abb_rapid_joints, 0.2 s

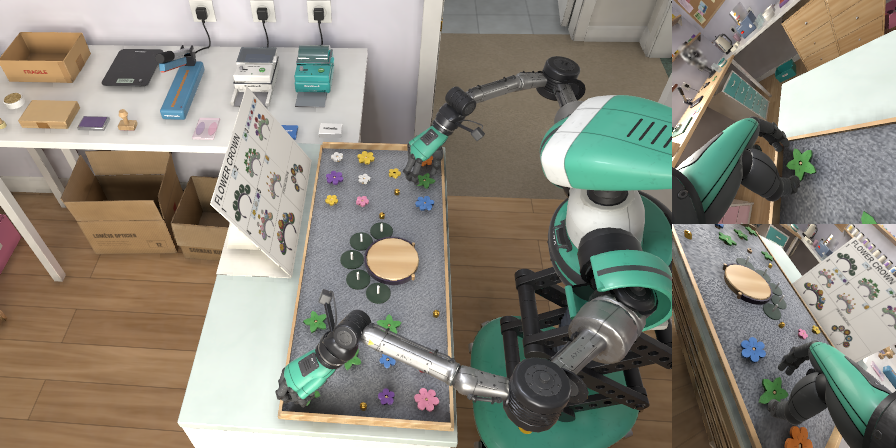R joints -32 85 53 131 91 -61 3, 435 -267 49, 0 1 -100, 82 57 1, 46, tips 15 16 125, 24 77 126, 6 77 125, -10 40 66, -21 39 60. L joints 114 53 -101 77 69 -67 53, 678 370 57, -1 0 -100, -90 -43 1, 46, tips 15 -16 125, 23 -77 125, 6 -77 125, -10 -40 66, -21 -39 60. Torso joints 177. Base. Camera 515 883 1190, 10 -64 -76, -99 -9 -5
T_ROB_R: MoveAbsJ [-32.2,84.8,52.6,131.2,90.7,-61.2,3.4], vmax, fine, tool0;
T_ROB_R: g_MoveTo 45.7;
T_ROB_R: Set_thumb [14.9,16.4,124.7];
T_ROB_R: Set_index [23.5,76.8,125.6];
T_ROB_R: Set_middle [6.4,77.5,125.1];
T_ROB_R: Set_ring [-10.0,40.2,66.0];
T_ROB_R: Set_little [-20.9,39.4,59.6];
T_ROB_L: MoveAbsJ [114.4,53.3,-100.8,76.5,68.5,-67.3,53.4], vmax, fine, tool0;
T_ROB_L: g_MoveTo 45.6;
T_ROB_L: Set_thumb [14.8,-16.2,124.5];
T_ROB_L: Set_index [23.3,-76.7,125.1];
T_ROB_L: Set_middle [6.0,-77.0,125.3];
T_ROB_L: Set_ring [-9.8,-40.4,66.3];
T_ROB_L: Set_little [-21.2,-38.8,59.9];
Set_torso [176.9];
Set_base [0.0,0.0,0.0];

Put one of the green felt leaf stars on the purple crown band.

T_ROB_R: g_MoveTo 46.0;
T_ROB_R: Set_thumb [15.5,16.1,124.4];
T_ROB_R: Set_index [23.5,77.0,125.6];
T_ROB_R: Set_middle [6.4,77.7,125.1];
T_ROB_R: Set_ring [-10.1,40.2,66.1];
T_ROB_R: Set_little [-20.6,39.5,59.7];
T_ROB_L: MoveAbsJ [113.3,53.7,-100.9,76.9,67.6,-66.1,54.4], vmax, fine, tool0;
T_ROB_L: g_MoveTo 45.8;
T_ROB_L: Set_thumb [14.8,-15.9,124.7];
T_ROB_L: Set_index [23.2,-76.9,125.1];
T_ROB_L: Set_middle [6.0,-77.1,125.3];
T_ROB_L: Set_ring [-9.8,-40.4,66.4];
T_ROB_L: Set_little [-20.6,-38.8,59.1];
